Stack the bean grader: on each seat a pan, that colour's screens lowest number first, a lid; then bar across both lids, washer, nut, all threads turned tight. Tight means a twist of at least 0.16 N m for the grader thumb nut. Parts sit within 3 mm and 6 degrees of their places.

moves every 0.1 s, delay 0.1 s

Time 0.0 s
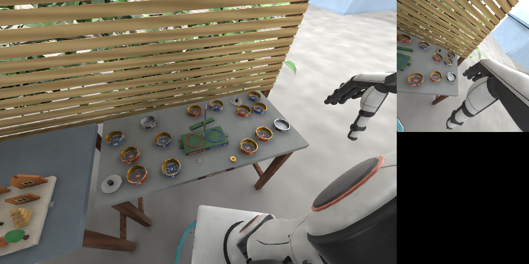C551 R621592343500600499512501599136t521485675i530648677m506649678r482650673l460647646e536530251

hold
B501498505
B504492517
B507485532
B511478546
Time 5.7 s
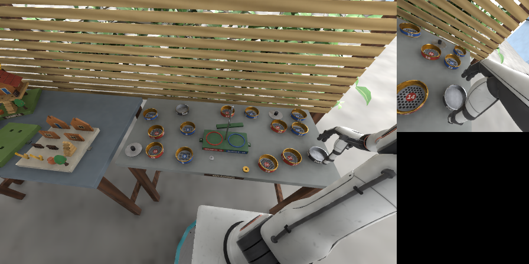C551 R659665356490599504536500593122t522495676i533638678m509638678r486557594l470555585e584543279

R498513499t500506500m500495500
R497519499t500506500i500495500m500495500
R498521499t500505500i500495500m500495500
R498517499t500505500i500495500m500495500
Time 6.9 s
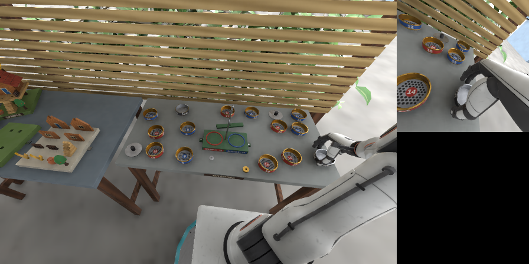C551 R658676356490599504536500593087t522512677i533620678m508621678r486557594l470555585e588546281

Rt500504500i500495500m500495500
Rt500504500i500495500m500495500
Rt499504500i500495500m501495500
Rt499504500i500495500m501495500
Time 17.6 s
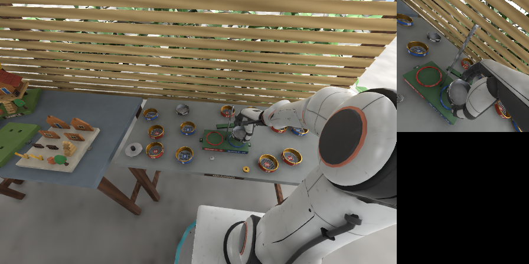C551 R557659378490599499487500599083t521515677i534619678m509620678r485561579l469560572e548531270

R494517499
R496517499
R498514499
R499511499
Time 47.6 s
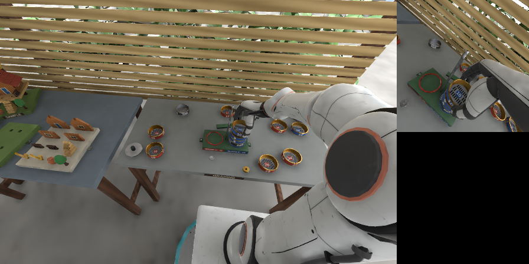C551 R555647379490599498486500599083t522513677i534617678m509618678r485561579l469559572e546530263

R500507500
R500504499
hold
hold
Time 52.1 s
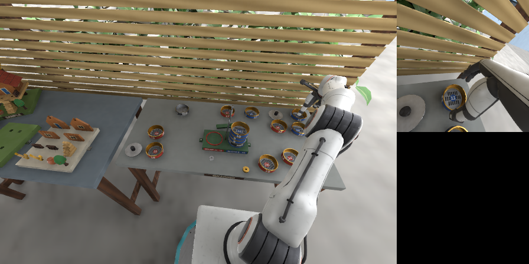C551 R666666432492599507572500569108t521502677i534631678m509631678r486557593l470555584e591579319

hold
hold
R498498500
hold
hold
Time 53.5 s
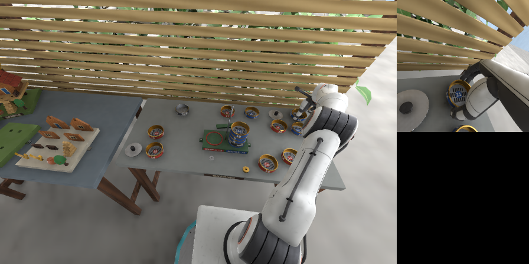C551 R665677432493599507572500570091t521509677i534621678m509622678r486557593l470555584e591582320

Rt500504500i500495500m500495500
Rt500504500i500498500m500498500
R499499500t501515500i499494500m500494499r500500497l501501497
Rt501526498i499489499m500489498r500500496l501501496
R499498499t501529497i499487499m500487497r500500496
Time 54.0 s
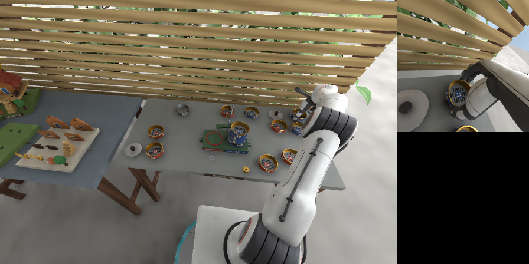C551 R665677432493599507572500570085t521511677i534618678m509618678r486557593l470556584e591582320

R499492499t501529497i499485499m500485498r500500496l501501496
R497484498r500501496
R489473494500498500500r500501496l501501497
R478468489500495500500t502529497m499485497r500501496l500501497
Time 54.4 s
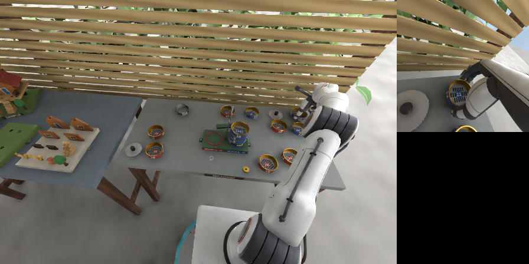C551 R664675432493599508572500570083t521513677i534617678m509618678r486557587l470557578e591581320

R467469484500492500500
R459475480499490500500r500501496l500501497
R455479477499489500500
R453481476499488501500t501529497r500501497l500501497
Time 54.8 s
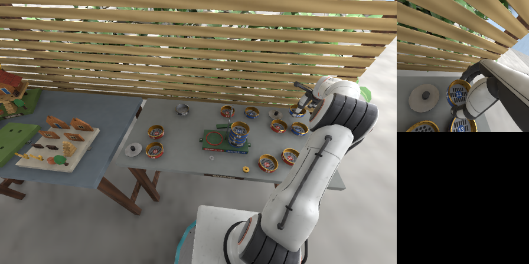C551 R652663426493599507564499577083t522513677i534617678m509618678r486558583l469558575e583564312

R453482476499488501500
R452483477499488501500r499502498
R453483477499488502500
R452483476499488502500
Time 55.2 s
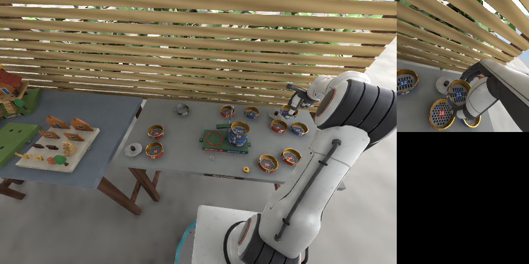C551 R632655416493600506550498587083t521513677i534617678m509618678r486559580l469559572e573549301

R453484476499488502500
R453484476499488501500
R453484477499488501500
R452484477499488502500
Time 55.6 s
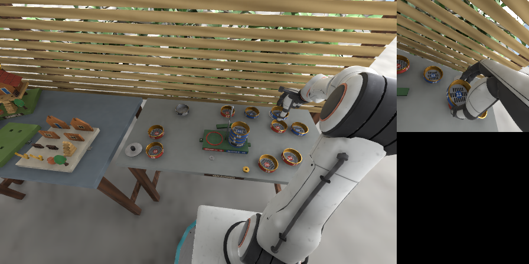C551 R611648406492600504534499594083t521513677i534617678m509618678r486560580l469559572e563539290

R453484476499488502500
R453484477499489501500
R452484476499488501500
R452485476499488502500
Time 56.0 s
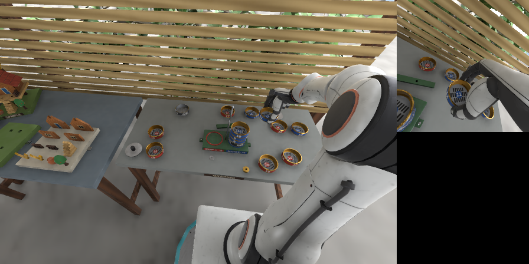C551 R591641396491600503518499598083t521513677i534617678m508618678r485560580l469559572e554533277

R453485476499488502500
R452486476498488501500
R454490477498488501500
R457495479499489502500
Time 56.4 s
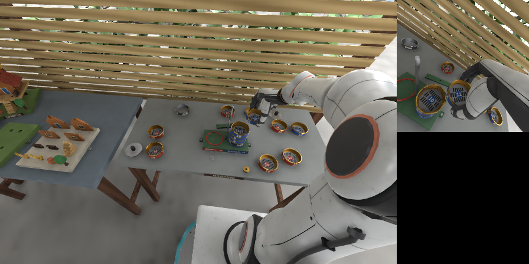C551 R570635386491600501500499600083t521513677i534617678m508618678r485560580l469559572e547530264

R465503483499491502500
R476511488499494501500
R488514494
R497512498
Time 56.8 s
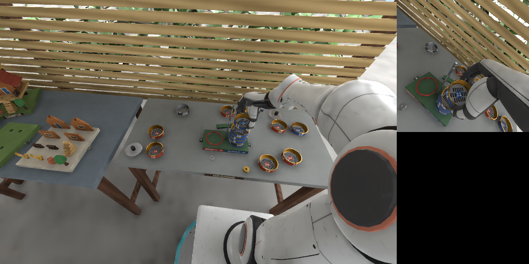C551 R555636379491600499487500599083t521513677i534617678m508618678r485560580l469559572e544529257

R500507499500499501500
R500502499500499501500
hold
hold
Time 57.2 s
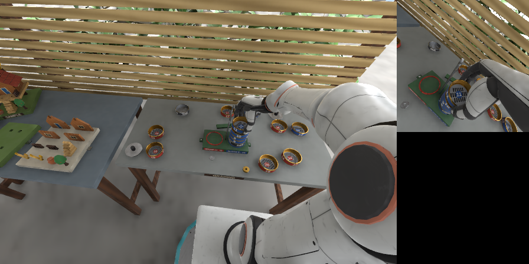C551 R554640378490600499486500599083t521513677i534617678m508618678r485560580l469559572e544530258

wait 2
R501499500
hold
R501500499
hold
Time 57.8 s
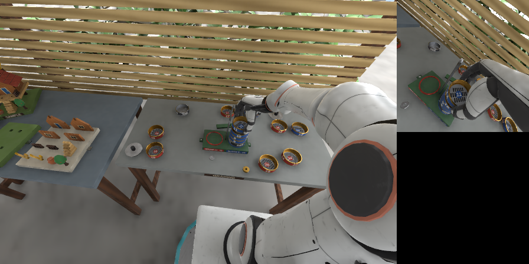C551 R554640378490599498486500599083t521513677i534617678m508618678r485560580l469559572e544530259

hold
R500503500
R500508500
R500509500
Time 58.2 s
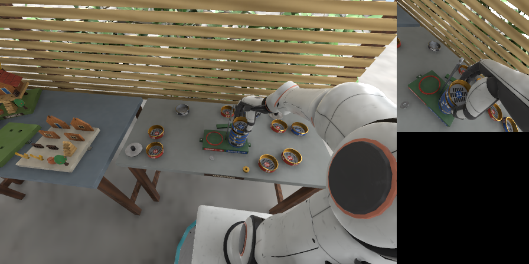C551 R554641379490599498486500599083t521513677i534617678m508618678r485560580l469559572e544530259

R501506500
hold
hold
R500501499t500529497i498485499m501486498r500501499
hold
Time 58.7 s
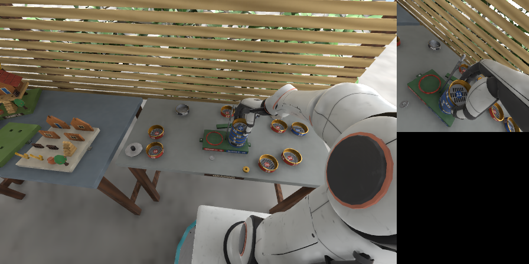C551 R555643379490599499486500599083t521513677i534617678m508618678r485560580l469559572e545530261

Rt500522498i499489499m500489498
Rt500507500i500496500m500496500
R500500499t501500500i500501500m499500500r500499500
Rt501499500i500502500m500501500
Rt501499500i500502500m500502500
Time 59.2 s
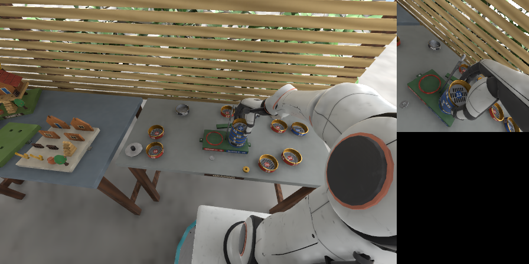C551 R555643379490599499486500599087t521510677i534618678m509619678r486560579l469559572e545530261

Rt500498500i500502500m500502500
Rt500495500i500507500m500506500r500500502l500499502
Rt500490500i500512500m500511500r500499505
R500496500t500493500l501497507
R500490500r500498509l501498505
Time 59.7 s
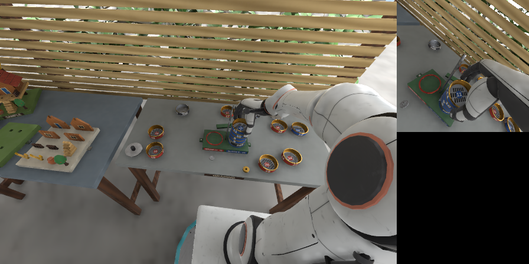C551 R555644378490599498486500599104t521503677i534628678m509628678r486559583l469558574e545530261

R502482501l502497505
R504477504500501500500r500500505l501498504
R511478512r500500503l501499504
R521484524500502500500t500501500r500500503
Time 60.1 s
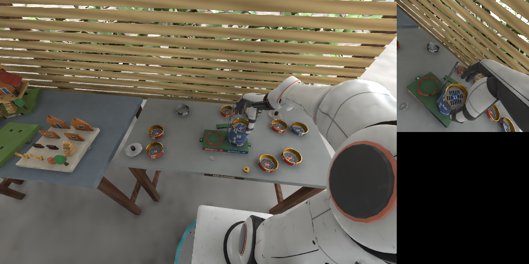C551 R556636380490599499487500599108t521501677i534631678m509631678r486558591l470555581e544530259

R528493534500503500500l500500502
R531502538500504500500l500501502
R531510540500505500500r500500501
R528518540501507500500
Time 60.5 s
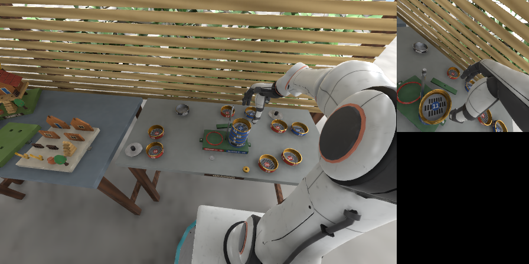C551 R568634395489599498492501600108t521502677i534631678m509631678r486557593l470555584e549531271

R524524540501509500500
R521527539502510499500
R519529538502510499500
R519530537502510499500
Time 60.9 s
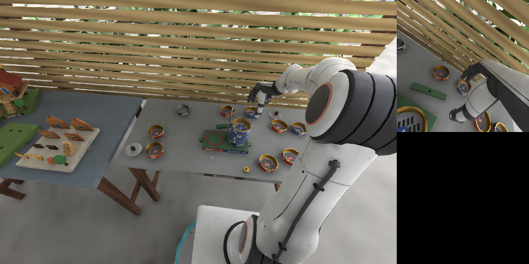C551 R578645412489599499504502600108t521502677i534631678m509631678r486557594l470556585e556537289

R519530537502510499500
R518530537502510499500
R516528535502510499500
R513524530502509499500
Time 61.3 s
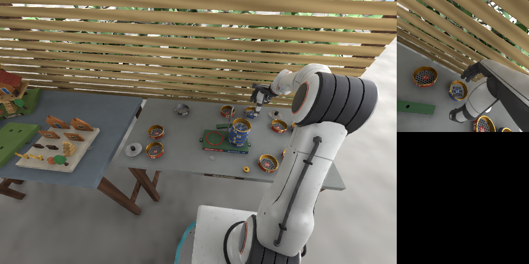C551 R586659428489599500519502598108t521502677i534631678m509631678r486557594l470556585e561547305

R510518523502507499500
R506511515502504499500
R503505507502502498500
R501501502
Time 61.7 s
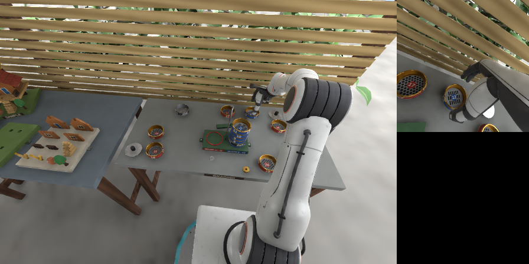C551 R590666438489599502527501596108t521502677i534631678m509631678r486557594l470556585e564555314

hold
hold
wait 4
R499499498
hold
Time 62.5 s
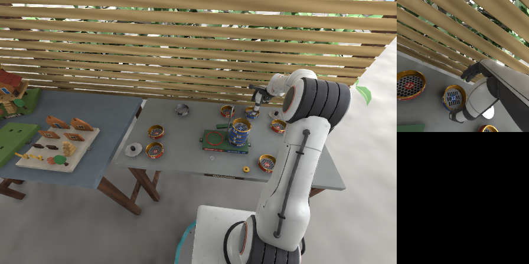C551 R591666438490599503527500596108t521502677i534631678m509631678r486557594l470556585e563556315

hold
hold
R499506499t500505500i499495500m500495500
R499514498
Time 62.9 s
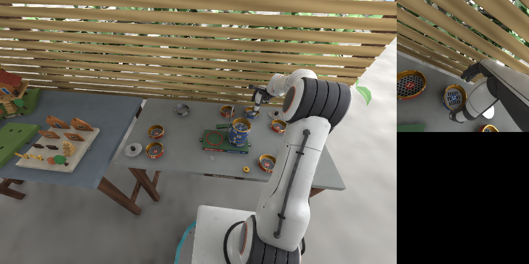C551 R590666438490599503527500596107t521502677i534631678m509631678r486557594l470556585e563555315

R498521498t500505500m500495500
R499521498t500505500i500496500m500495500
R499517498i500496500m500495500
R500512498t500504500i500496500m500495500
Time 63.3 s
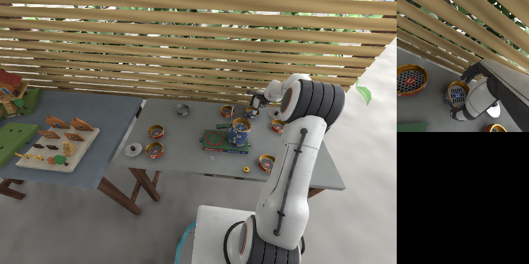C551 R590675437490599503527500596094t521509677i533625678m509624678r486557594l470556585e564558317

R500504500t500504500i500495500m500495500
Rt500504500m500495500
R500499499t500499500i500495500m500501500
Rt500504500i500498500m500498499
Rt501516500i500494500m500493499r500500497l501500497
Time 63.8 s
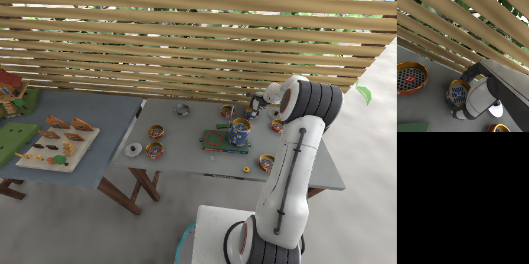C551 R590677437490599503527500596088t521511677i533619678m509620678r486557594l470556585e564559318

Rt501527498i499489500m500487498r500500496l501501496
R500498499t501529497i499487499m500487498r500500496
R499492499t501529497i499485499m500485498r500500496l501501496
R499483498r500500496
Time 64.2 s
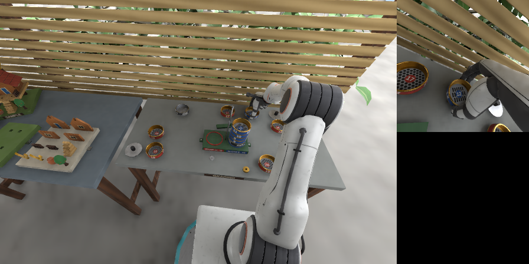C551 R590677437490599503527500596083t521514677i534619678m509619678r486557590l470556581e564559318

R495470492500499500500r500500496l501501497
R491461484500497500500r499501496l500501497
R486457475500494500500
R482459469499493500500r500501496l500501497
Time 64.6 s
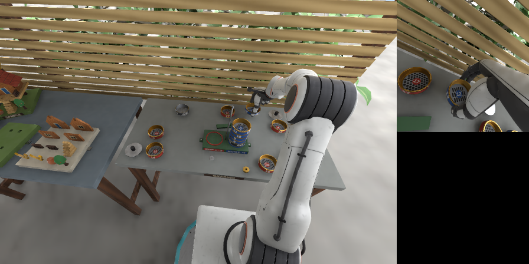C551 R587664433491600503524499597083t521514677i534619678m509619678r486558585l470558576e562553312

R480460466499492501500
R479462464499491501500t502529497r500501497l500501497
R479464463499491501500
R478464462499491501500r499502498
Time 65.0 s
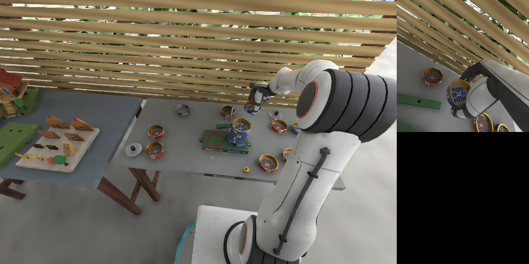C551 R578648418491600502513499599083t521514677i534619678m509619678r486559581l469559573e557541296

R478465461499491501500
R477468460498492501500
R476473458498492501500
R475478456498491501500
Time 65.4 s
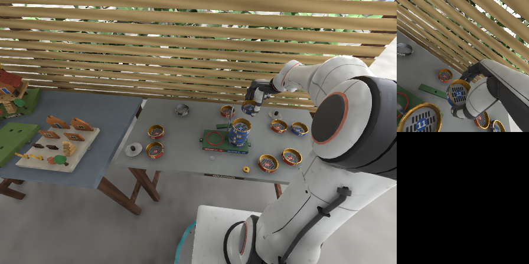C551 R569633401490600501501499600083t521514677i534619678m509618678r486560580l469559573e551533278

R475485455499491501500
R475491456499492501500
R478501464498494501500
R484509475498496501500
